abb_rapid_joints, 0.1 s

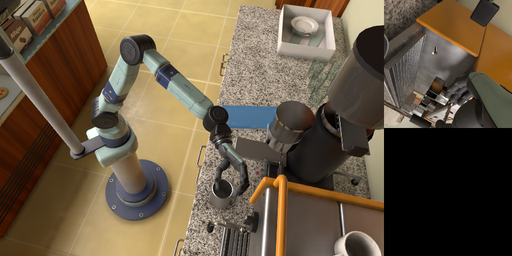R joints 19 33 -52 84 -70 34 20, 230 -628 1148, -80 -58 -18, 59 -81 -1, 41, tips 15 21 124, 21 77 125, 4 77 125, -12 78 122, -27 80 109. Camera -8 -803 1902, 29 47 -83, 85 -52 0
MoveAbsJ [19.0,33.1,-51.5,84.3,-70.3,33.8,19.7], vmax, fine, tool0;
g_MoveTo 41.3;
Set_thumb [15.2,21.0,123.6];
Set_index [20.8,77.0,125.4];
Set_middle [4.1,77.5,125.0];
Set_ring [-12.3,77.7,121.7];
Set_little [-27.1,80.5,109.0];

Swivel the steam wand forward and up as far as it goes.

MoveAbsJ [18.9,33.3,-51.8,84.4,-70.7,33.5,20.2], vmax, fine, tool0;
g_MoveTo 46.0;
Set_thumb [15.4,16.0,123.8];
Set_index [20.9,77.3,125.3];
Set_middle [4.1,76.7,125.1];
Set_ring [-12.4,77.4,121.7];
Set_little [-27.0,79.5,108.7];
